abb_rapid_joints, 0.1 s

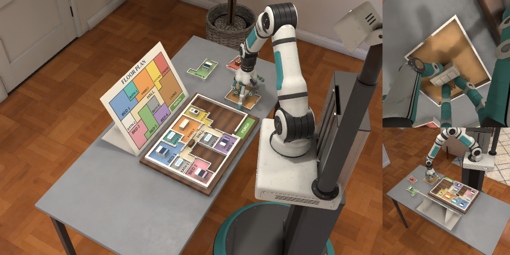R joints 68 38 110 0 32 -44, 247 -460 29, 0 0 -100, 91 -41 0, 32, tips 0 -24 146, 112 -36 130, 14 19 146, -15 20 146, -112 -36 130. Torso joints 684. Base. Camera 238 1097 1505, 11 -66 -75, -99 -17 0
MoveAbsJ [68.0,38.4,109.7,0.2,32.0,-44.1], vmax, fine, tool0;
g_MoveTo 31.7;
Set_thumb [0.0,-23.5,145.5];
Set_index [111.7,-35.7,130.2];
Set_middle [13.9,18.8,146.0];
Set_ring [-14.6,19.8,146.0];
Set_little [-112.0,-35.9,129.9];
Set_torso [684.4];
Set_base [0.0,0.0,0.0];

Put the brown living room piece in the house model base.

MoveAbsJ [68.0,38.7,109.7,0.2,31.7,-44.1], vmax, fine, tool0;
g_MoveTo 33.9;
Set_thumb [0.0,-25.3,146.8];
Set_index [113.0,-36.9,128.9];
Set_middle [14.3,20.6,147.2];
Set_ring [-15.0,20.4,147.2];
Set_little [-113.1,-36.9,128.9];
Set_base [0.1,0.2,0.0];
